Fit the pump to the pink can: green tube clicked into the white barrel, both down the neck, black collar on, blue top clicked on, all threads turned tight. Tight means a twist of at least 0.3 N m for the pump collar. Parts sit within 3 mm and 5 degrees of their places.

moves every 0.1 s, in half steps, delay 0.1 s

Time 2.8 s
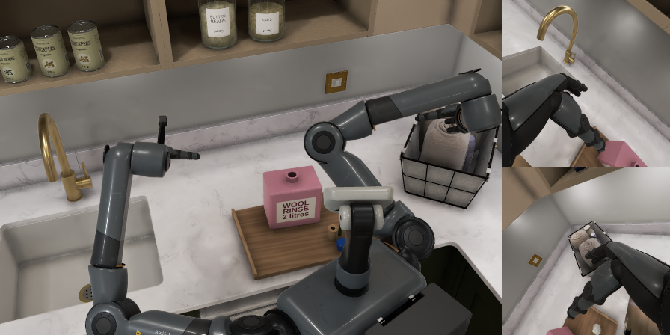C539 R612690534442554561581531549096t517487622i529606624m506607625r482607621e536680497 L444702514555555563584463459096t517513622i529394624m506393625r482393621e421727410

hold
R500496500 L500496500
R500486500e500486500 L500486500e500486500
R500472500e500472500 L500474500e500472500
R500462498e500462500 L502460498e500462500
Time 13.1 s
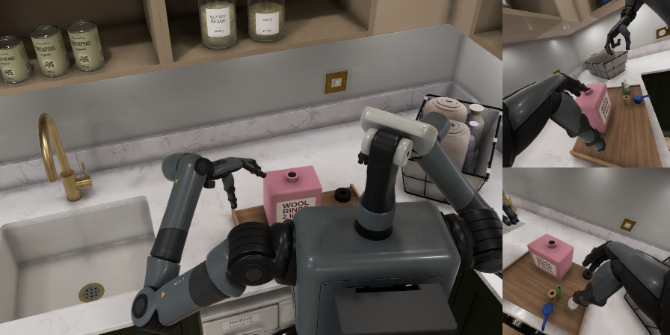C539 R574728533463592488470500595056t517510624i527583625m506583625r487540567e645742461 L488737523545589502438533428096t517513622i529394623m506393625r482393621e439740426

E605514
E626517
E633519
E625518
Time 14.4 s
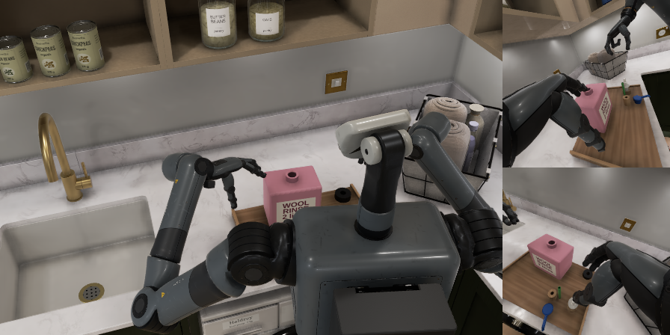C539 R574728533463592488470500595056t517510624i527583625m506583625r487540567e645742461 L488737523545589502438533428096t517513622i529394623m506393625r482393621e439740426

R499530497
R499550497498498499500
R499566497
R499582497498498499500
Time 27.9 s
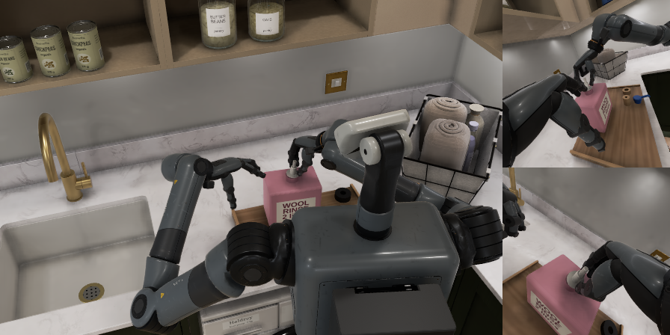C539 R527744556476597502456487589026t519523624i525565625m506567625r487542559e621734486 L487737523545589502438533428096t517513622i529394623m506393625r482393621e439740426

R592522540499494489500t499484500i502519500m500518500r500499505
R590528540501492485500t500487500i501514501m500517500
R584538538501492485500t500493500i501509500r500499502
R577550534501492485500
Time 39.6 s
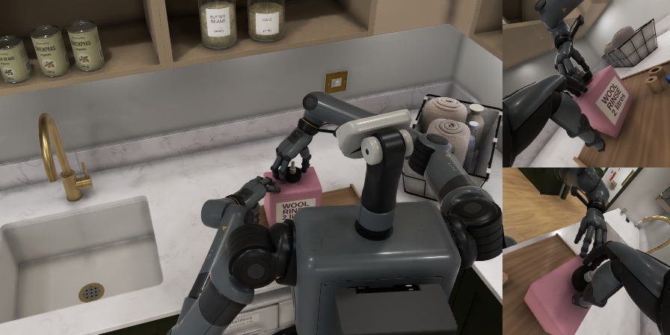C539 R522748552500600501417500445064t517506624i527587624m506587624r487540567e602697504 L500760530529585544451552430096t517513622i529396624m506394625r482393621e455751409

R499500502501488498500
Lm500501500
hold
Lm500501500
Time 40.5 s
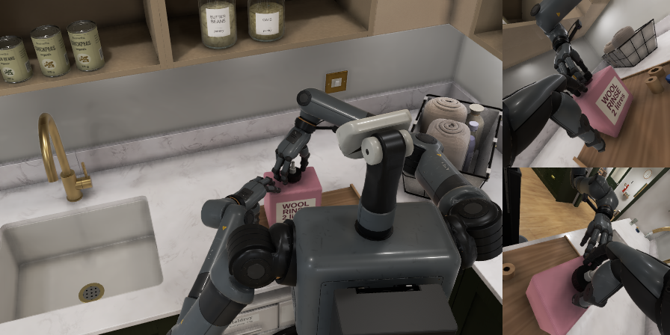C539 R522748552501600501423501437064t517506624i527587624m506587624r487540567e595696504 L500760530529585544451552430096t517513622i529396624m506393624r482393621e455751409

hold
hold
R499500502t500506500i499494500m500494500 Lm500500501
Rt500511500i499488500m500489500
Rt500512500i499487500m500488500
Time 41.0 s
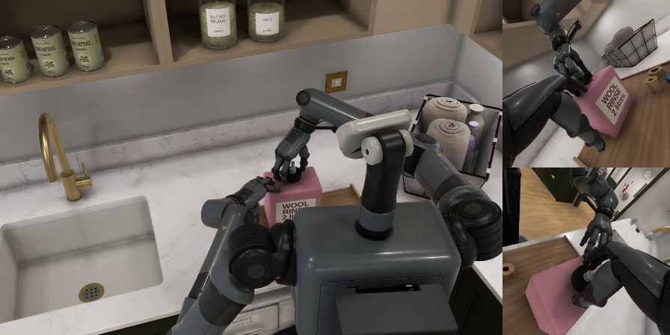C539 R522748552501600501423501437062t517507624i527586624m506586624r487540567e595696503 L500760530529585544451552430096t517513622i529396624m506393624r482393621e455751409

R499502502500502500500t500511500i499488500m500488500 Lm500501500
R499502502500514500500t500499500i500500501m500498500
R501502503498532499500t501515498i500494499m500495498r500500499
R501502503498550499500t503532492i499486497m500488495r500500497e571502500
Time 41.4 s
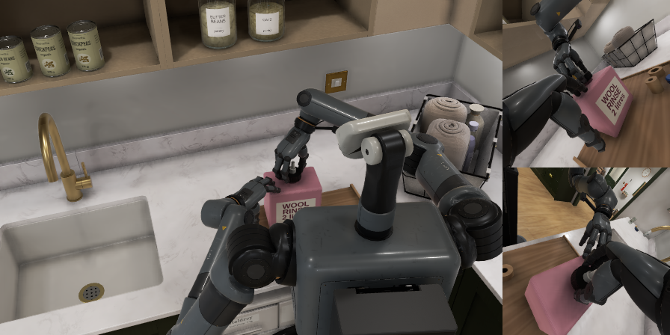C539 R522748552501600501420501440046t516514624i526576625m506576625r487540567e597697504 L500760530529585544451552430096t517513622i529396624m506392625r482393621e455751409

R500502500500566500500t505543486i498480494m500482493
R498502499500580500500t505540487i498480495m500482494r500500497
R498500499501590498500t506542485i498476494m500478493r500500497
R496502501499590497500r500500497
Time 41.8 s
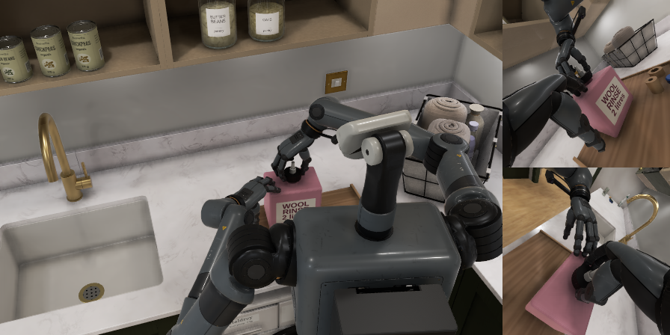C539 R522748552501600501402501483043t515517623i526576624m506576624r487540564e613697503 L500760530529585544451552430096t517513622i529396624m506393625r482393621e455752409

R494502498498588499500r500500497 Lm500502500
R494502498500588500500
R494502498500588500500i498477494r500501497e509506497
R494502500500590500500
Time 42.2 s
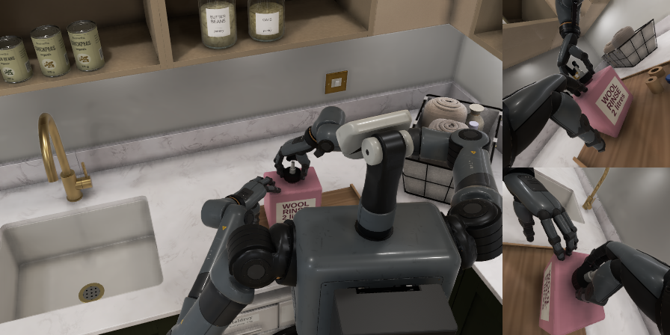C539 R522748552501600500412501547042t514517623i526575625m506576624r487540560e623693502 L500760530529585544451552430096t517513622i529396624m506393624r482393621e455752409

R492502499501596498500
R492502499499604497500t509542485r500501498
R491502501499608497500e427514512
R491502501499608497500e410510511
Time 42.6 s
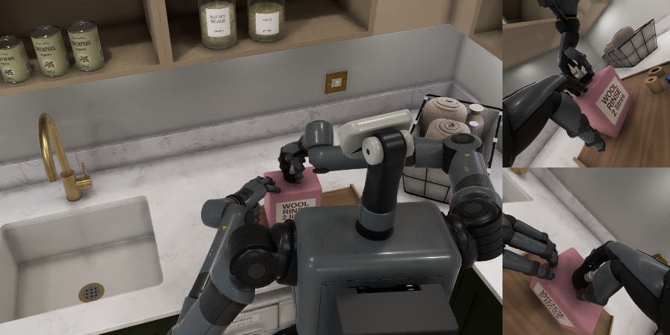C539 R521748552500600499463501593042t514517623i526575625m506576624r487541558e618697502 L500760530529585544451552430096t517513622i529397624m506393624r482393621e455751409

R489502503499608497500e398514505 Lm500501501
R489502503499608497500e389514498
R489504503499596497500e399500493
R489504501497580497500e410480492 Lm500501500
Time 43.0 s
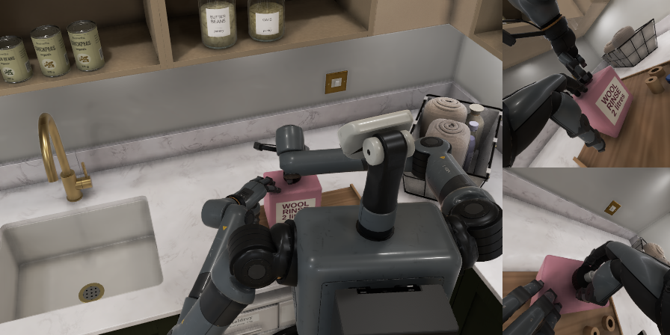C539 R521748552499600500541501591042t514517623i526575625m506576624r487542557e599699503 L500760530529585544451552430096t517513622i529397624m506393625r482393621e455751409

R489504501497562497500t510542485r500501500e427468491
R491504501499546497500e449472490
R491504501498526499500e466484493
hold
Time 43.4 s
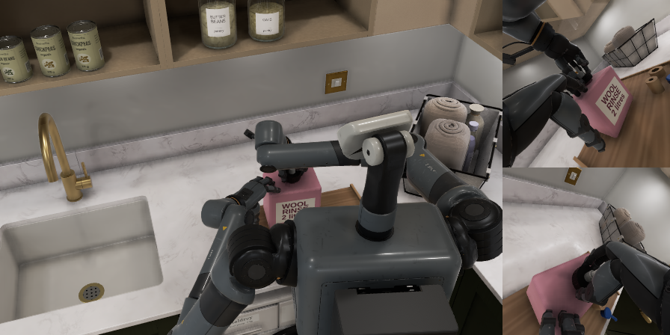C539 R521748553499600501579500562042t515517623i526576625m506576624r486543556e585694502 L500759530529585544451552430096t517513622i529397624m506393625r482393621e455752409

hold
R491502501t508537488i498480495m500481494
Rt503516498i499491499m500492499e492492499
Rt500499500i500501500m500500501 Lm500500501
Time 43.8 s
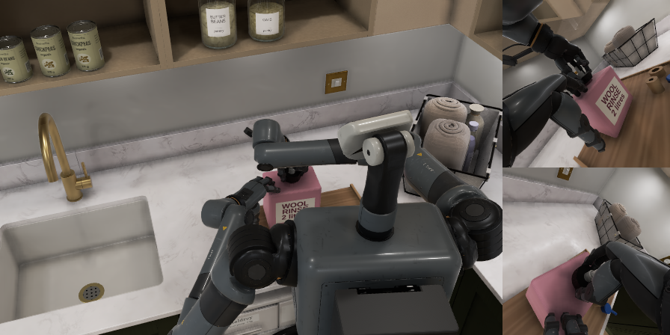C539 R521748553499600500581500558043t516517623i526576625m506576624r486543557e584693502 L500760530529585544451552430096t517513622i529397624m506393625r482393621e455752409

R491502501498496499500m500501500
R491504501497478501500t500498500i500501500m500501500
R494504500497454501500t500498500i500501500m500501499 Lm500501500
R496502499497426501500t500495500i500503500m500502499e569480514
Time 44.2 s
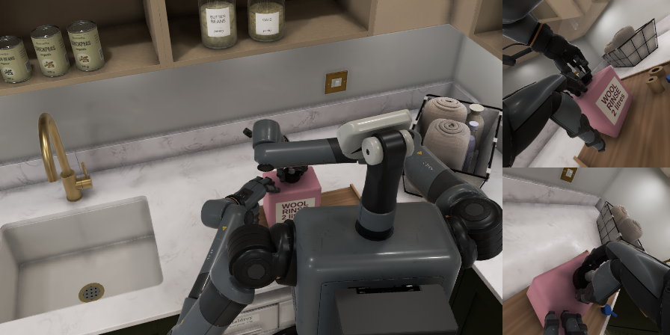C539 R520748553499600500574501567048t515515623i526579625m506581625r486543557e588692503 L500760530529585544451552430096t517513622i529397624m506392625r482393621e455751409

R499500497500404500500t501491500i501510500m500508500r500499504 Le503506503
R501500498500394500500i501511500m500510500r500497506
R503502497499392502500t501495500i501506500m500507500r500498507e601484501 Lm500501500
R502498501499392502500i500499500m500501500r500499506
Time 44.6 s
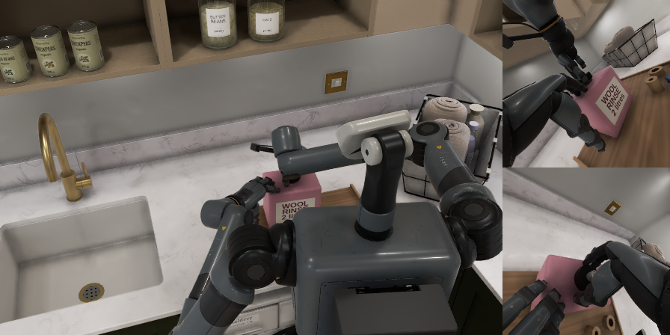C539 R520749552500600499523501597063t516508624i527587625m506588625r487542560e602689505 L500760529529585544451553430096t517513622i529396624m506392625r482393621e455752409

R502498501499392502500t501500500m500496500r500500504
R502500501499394502500r500500503e565488488 Lm500502500
R504500501499398502500
R503498505501408503500
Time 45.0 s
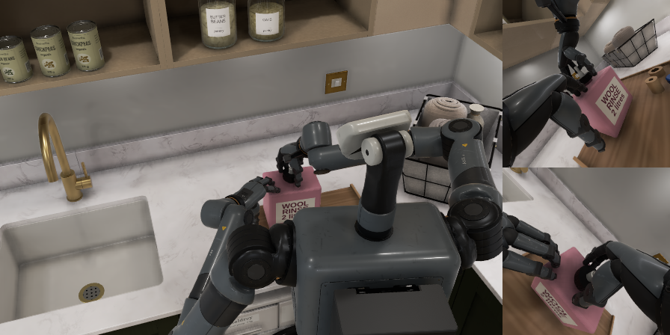C539 R521749551501600499446501584064t517506624i527587625m506587625r487540566e619686503 L500760530529585544451552430096t517513622i529396624m506392625r482393621e455752409

R502498507499418502500
R502500507499422502500
R501500504499422502500
R501500504500422500500e466558508
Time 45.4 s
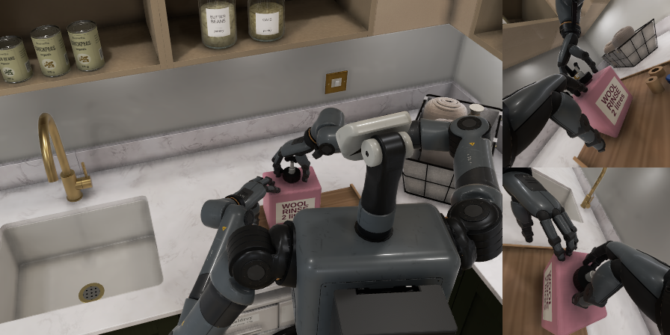C539 R522748552501600500406501535063t517507624i527586625m506586625r487541567e622685502 L500760530529585544451552430096t517513622i529396624m506393624r482393621e455753409

R501500504500414500500
R503504503499404502500
R501502504499406502500
R499502504500422500500
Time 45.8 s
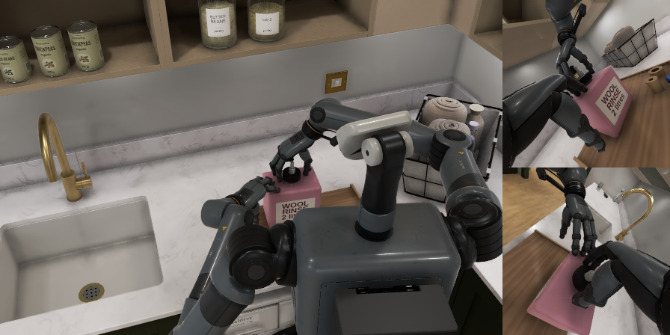C539 R522748552501600501404501473063t517507624i527586625m506586625r487541567e610695504 L500760530529585544451552430096t517513622i529396624m506393624r482393621e455752409

R499500502500448500500
R502500501501476498500
hold
hold
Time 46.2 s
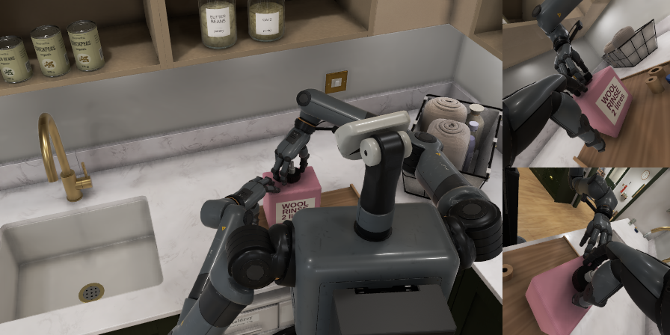C539 R522748552500600500422500437063t517507624i527586625m506586625r487541567e595695504 L500760530529585544451553430096t517513622i529396624m506393624r482393621e455752409

R499502504500500500500
hold
hold
Rt500505500i500496500m500495500
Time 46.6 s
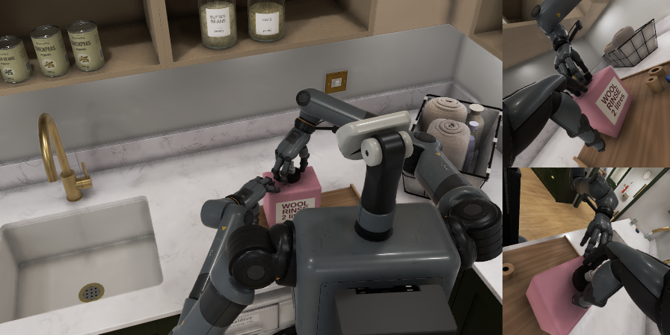C539 R522748552500600501423501437063t517507624i527586625m506586625r487541567e595695504 L500760530529585544451552430096t517513622i529396624m506393624r482393621e455752409

R501500503t500511500i499491500m500489500 Lm500502501
Rt500512500i499489500m500488500
R499502502500502500500t500511500i499489500m500488500
R499502502500514500500t500502500i500498499m500499499
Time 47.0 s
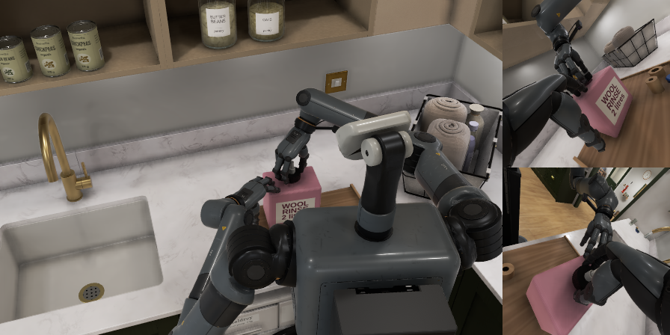C539 R522748552500600501422501437047t517515624i526578625m506578625r487541567e595695504 L500760530529585544451552430096t517513622i529396624m506393625r482393621e455752409

R501502503501532498500t501514498i500494499m500493498r500500499
R501502503501550498500t503531492i499487497m500486495r500500497e571496502
R500502500500566500500t504542486i498479495m500479493
R500502500500580500500t504540487m500479493r500500497
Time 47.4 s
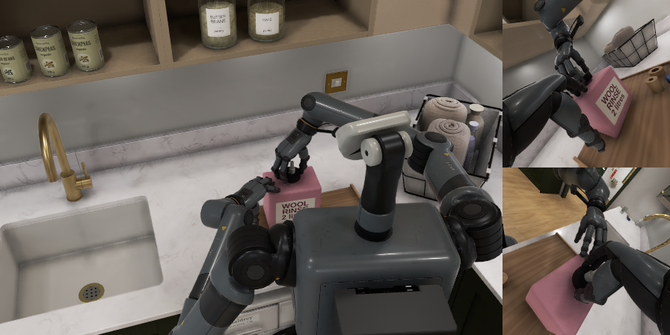C539 R522748552501600501411502455045t517517624i526577625m506578625r487541566e604695504 L500760530529585544451552430096t517513622i529396624m506393625r482393621e455752409

R497502501500590500500t504541486i498477495m500476492r500500497
R497502501498590499500 Lm500502500
R497502501498584499500r500500497
R497502501500580500500t506541485r500500497
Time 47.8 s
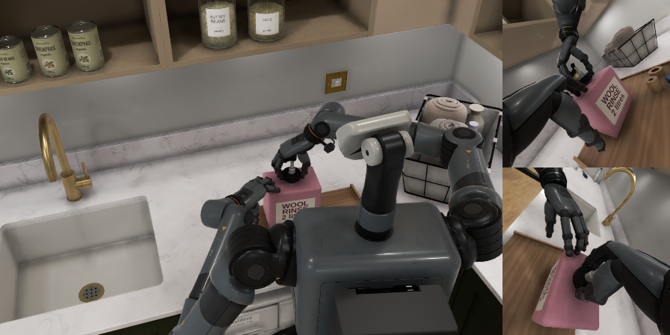C539 R522748552501600500401501516043t516518623i526576625m506578625r487541562e620691503 L500760530529585544451552430096t517513622i529396624m506393625r482393621e455752409

R497502501500582500500
R497502501500586500500r500501497
R497502503499592497500
R495502503499600497500
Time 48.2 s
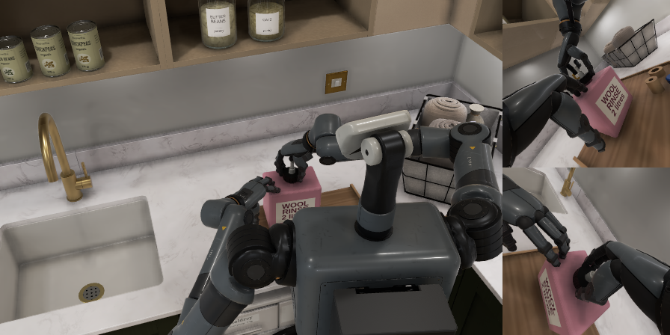C539 R521748552500600500428501569043t515518623i526576625m506578625r487541559e623689502 L500760530529585544451552430096t517513622i529396624m506393624r482393621e455752409

R495502503499608497500
R497502503499610497500r500501499
R497504503499610497500
R497504503499610497500e397516500
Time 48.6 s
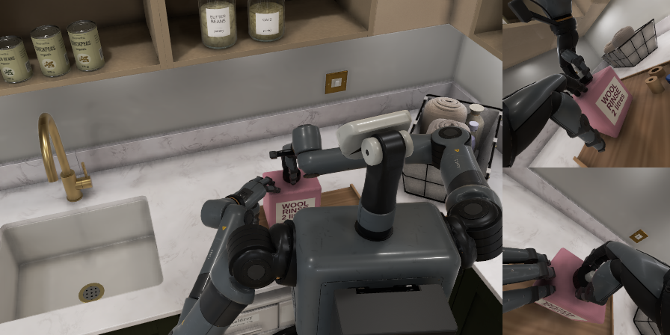C539 R521748552499600499496501600043t515518623i526576625m506578625r487542557e611693504 L500760530529585544451552430096t517513622i529397624m506393624r482393621e455752409

R497504503497602497500
R496504501497586497500e406498491
R496504501497568497500e426478489
R496504501497550497500e440474489
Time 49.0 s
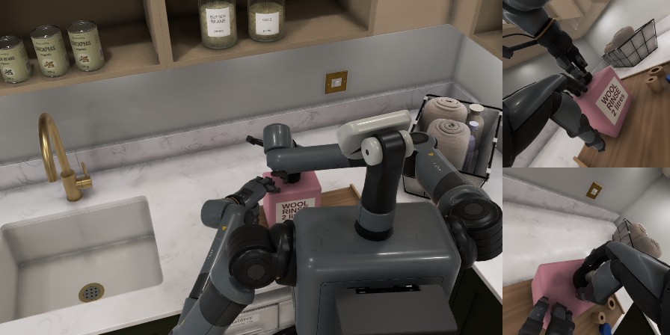C539 R520748553498600500564501577043t515518623i526576625m506578625r486543556e591695503 L500760530529585544451552430096t517513622i529397624m506393624r482393621e455752409

R496504499496532499500t508541485
R496504499498516499500
hold
Lm500501501
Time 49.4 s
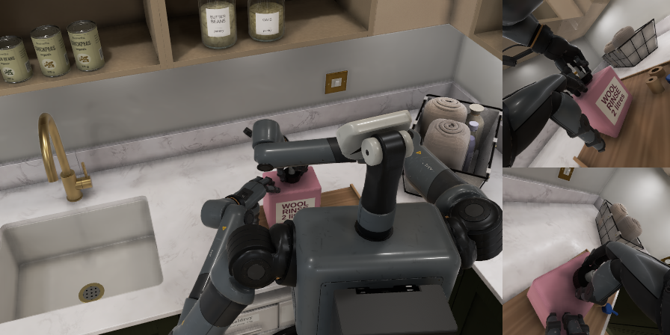C539 R521748553499600501581500558043t516518623i526576625m506578625r486543556e583692502 L500760530529585544451552430096t517513622i529397624m506393624r482393621e455752409

hold
Rt503522495i499488498m500487497e496490499
R496502501t499500500i500499500m500499500
Rt500499500i500501500m500501500e496486499
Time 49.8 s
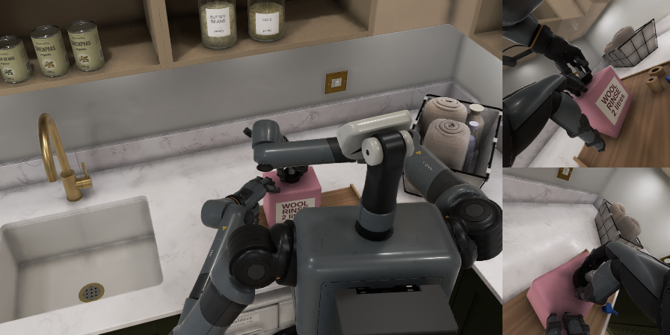C539 R521748553499600501582500558043t516518623i526576625m506578625r486543556e583691502 L500760530529585544451552430096t517513622i529397624m506393625r482393621e455752409

Rt500499500i500502500m500501500
R494504498496488499500t501499500i500502500m500502500e506484500
R494504498498466499500t501498500i500502500m500502500 Lm500502500
R498502499499440502500t501491500i501507500m500507500r500499504
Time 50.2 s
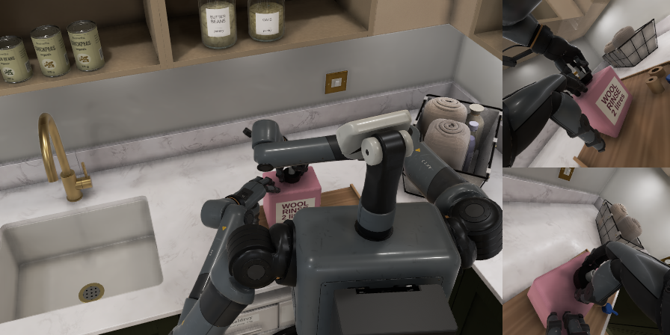C539 R520749553499600500580500561049t516515623i527580625m506581625r486543556e583688502 L500760530529585544451552430096t517513622i529397624m506393625r482393621e455752409

R501500498497414501500t500490500i501511500m500510499r500498506
R503500499499398502500t500493500i501509500m500509499r500497507
R503500499499394502500i500502500m500503500r500499506
R503500499500392500500i500497500m500497500r500500504
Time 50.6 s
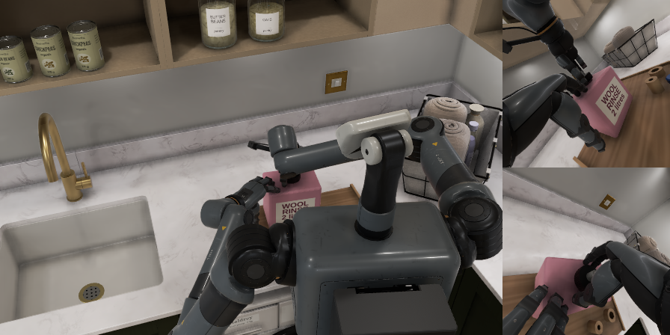C539 R520749552500600499533501595067t517506624i527589625m506591624r487540562e599685505 L500760530529585544451552430096t517513622i529397624m506393625r482393621e455752409

R504500501500392500500t500501500m500495500r500501503e589492491 Lm500501500
R504502501499396502500
R503500503499398504500r500500501e554486488
R503500503499404504500
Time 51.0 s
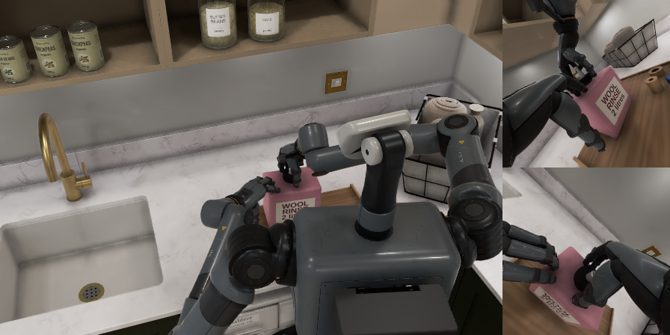C539 R521749551501600499455501589064t517507624i527587625m506588624r487541566e617683503 L500760530529585544451552430096t517513622i529397624m506393624r482393621e455752409

R503500505501416503500
R502500507499424502500
R502500507500426500500
R501498504500424500500e483552507
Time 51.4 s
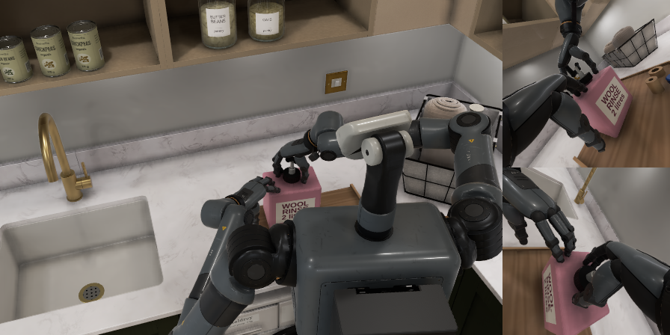C539 R521749551501600500410501544063t517507624i527587625m506587624r487540567e621681502 L500760530529585544451552430096t517513622i529397624m506393624r482393621e455752409

R501500504500422500500e471582505
R504502506499414502500
R504504506499404502500
R499502504500408500500
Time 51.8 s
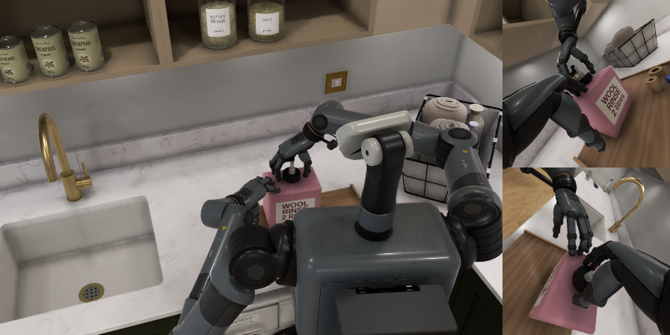C539 R522749552501600500401501487063t517507624i527587625m506587624r487540567e614694503 L500760530529585544451552430096t517513622i529397624m506393624r482393621e455752409

R497502503500426500500
R499502502500454500500
hold
hold
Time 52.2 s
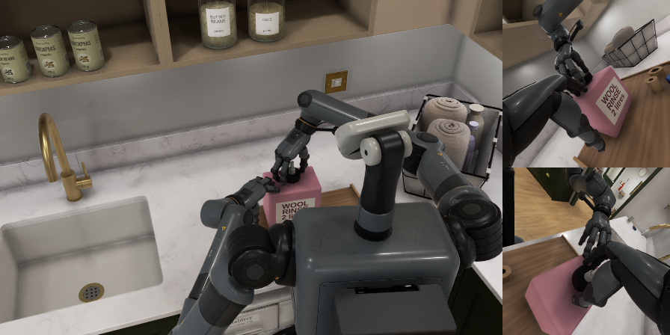C539 R522749552500600500422500438063t517507624i527587625m506587624r487540567e596696504 L500760530529585544451553430096t517513622i529396624m506393624r482393621e455752409

hold
Ri500501500
R497500503t500506500i500495500m500494500
R499498502t500512500i499489500m500488500
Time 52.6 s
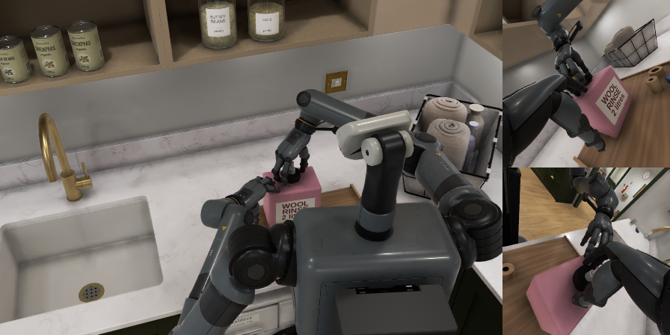C539 R522749552500600500422500437063t517507624i527587625m506587624r487540567e595696504 L500760530529585544451552430096t517513622i529397624m506393624r482393621e455752409

Rt500512500m500488500
R501502503500502500500t500511500i499489500m500488500 Lm500502501
R499504502500514500500t500499500i500499500m500499500
R501504503501530498500t501515498i499493499m500493498r500500499
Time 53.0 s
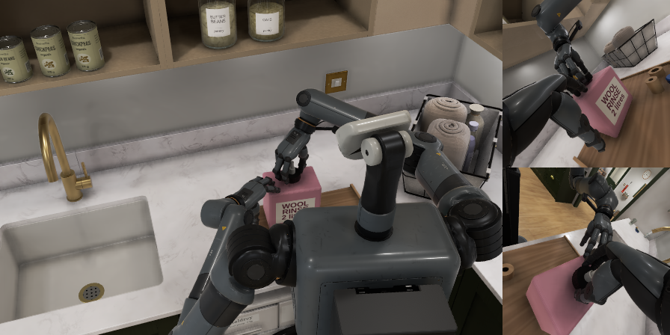C539 R522748552500600501422501437046t516515624i526577625m506578625r487540567e595695504 L500760530529585544451552430096t517513622i529397624m506393624r482393621e455752409

R501504503501550498500t503532492i499486497m500487495r500500497
R501504503498566499500t505543486i498480495m500480493e583498498
R499502502500580500500t505541486i498480495r500500497
R499502502501590498500t505542485i498477494m500477493r500500497
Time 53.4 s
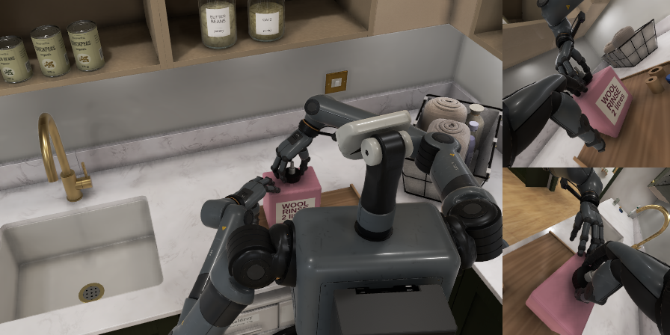C539 R522749552501600501406501467043t516517624i526576625m506577624r487540564e608696504 L500760530529585544451552430096t517513622i529397624m506393625r482393621e455752409

R497502501500592500500r500500497
R497504501500586500500r500500497 Lm500502500
R497502501500582500500
R497502501498584499500r500501497e509504497
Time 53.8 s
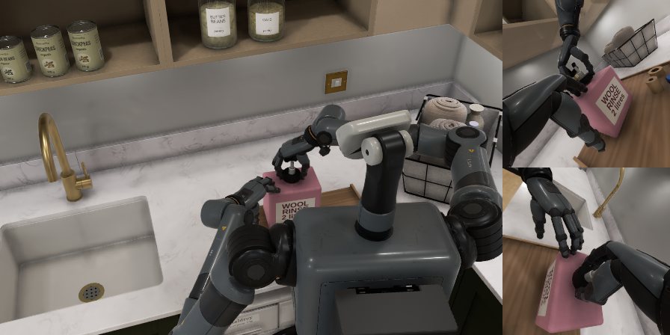C539 R522749552501600500405501531043t516518624i526576625m506577624r487540561e622691502 L500760530529585544451552430096t517513622i529397624m506393625r482393621e455752409

R496504501498588499500
R496504501500594500500
R495504503499602497500r500501498e453516510 Lm500501500
R495504503499608497500
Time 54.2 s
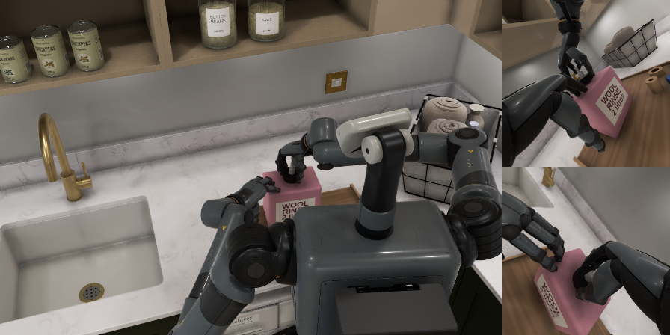C539 R521749552500600500443500582043t515518624i526576625m506578625r487541558e621693502 L500760530529585544451552430096t517513622i529397624m506393625r482393621e455751409

R495504503499608497500e417512511
R494504504499608497500
R497504503497608497500
R497504503497600497500t508542485r500501500e399512493
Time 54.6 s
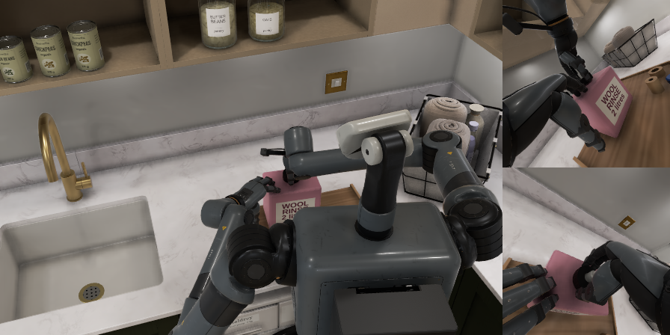C539 R520749552499600500518500598043t515517624i526576625m506578625r486542557e605696504 L500760530529585544451552430096t517513622i529397624m506393624r482393621e455752409

R497506501497586497500e408492491
R497506501497566497500e430476490
R496504499496550499500e444476490
R496504499498532499500 Lm500501501
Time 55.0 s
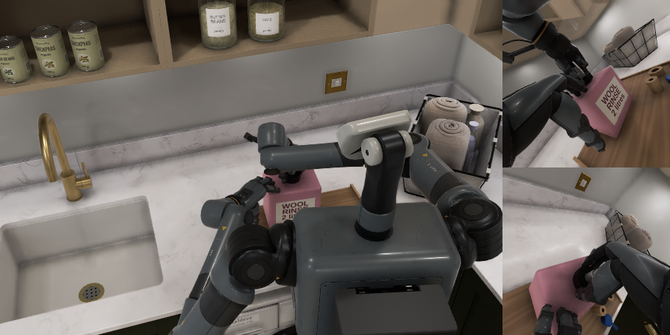C539 R520749553499600500572500569043t515518623i526576625m506578625r486543557e587695502 L500760530529585544451552430096t517513622i529397624m506393624r482393621e455752409

hold
hold
R497504497496504501500t511541485m500476492e494494498
R497506497496514501500e482488496
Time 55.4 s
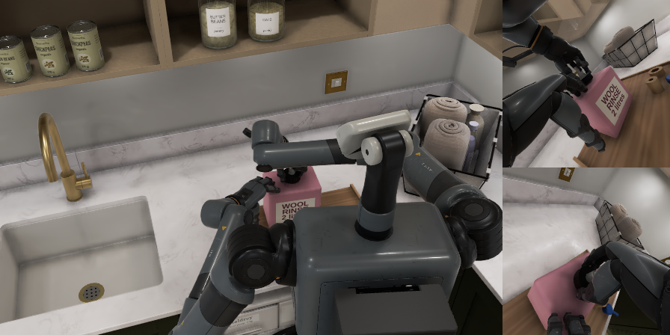C539 R520749553499600501581500559042t513518623i526575625m506578625r486543557e583693502 L500760530529585544451552430096t517513622i529397624m506393625r482393621e455752409

R497506497496522499500e473486491 Lm500501500
R497504497496518499500
hold
hold
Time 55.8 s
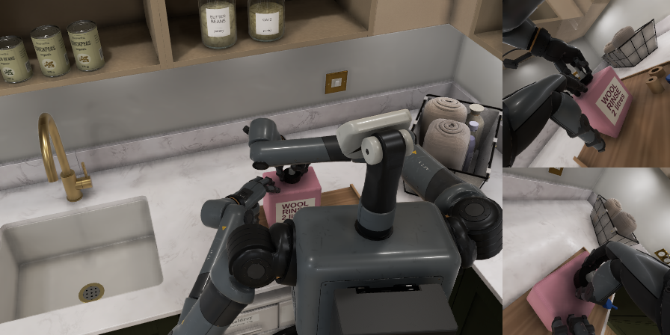C539 R520749554500600501586500551042t516518623i526575624m506578625r486543557e580691501 L500760530529585544451552430096t517513622i529397624m506393625r482393621e455752409

R497506497497514501500e487492494
R497506497497524501500e473486491
R497506497497520501500
hold
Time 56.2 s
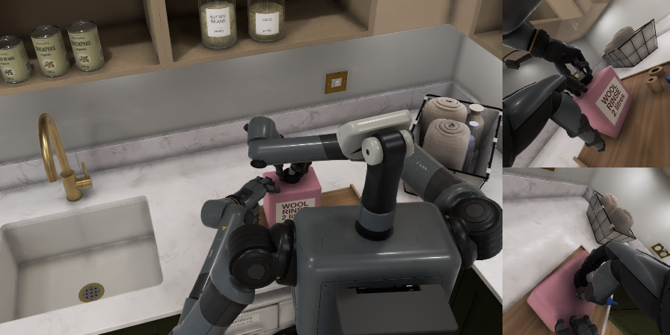C539 R520749554499600501590500544042t515518623i526575624m506578625r486543557e577689500 L500760529529585544451553430096t517513622i529397624m506393625r482393621e455752409

hold
R497506495496514501500e481496494
R497506495496524501500e468492489
R495506496496520501500
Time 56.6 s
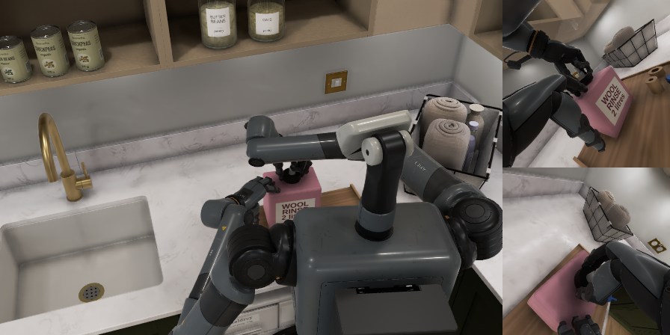C539 R521749554499600501592500538042t515518623i526574624m506578625r486543557e576688499 L500760530529585544451553430096t517513622i529397624m506393625r482393621e455752409

hold
hold
Rt511541485i498480495m500474491 Li500497499m500499500
Lm500499500r500502500
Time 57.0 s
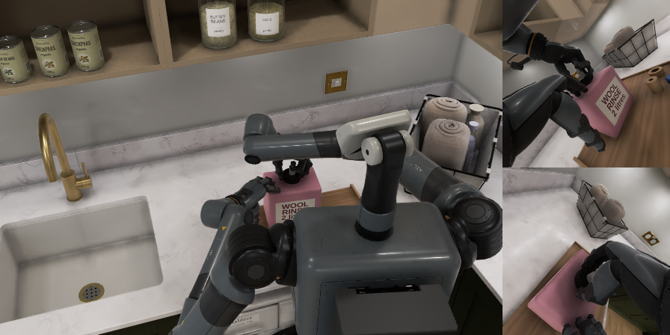C539 R521749554499600501595500532042t514518623i526574624m506579625r486543557e573687498 L500759529529585544451553430096t517513622i529397624m506393625r482393621e455752409

Lm500500499r502520501
R496506494497504501500 Lm500502500r504551488
Lr505563459
R497506497 Lm500501501r504554450
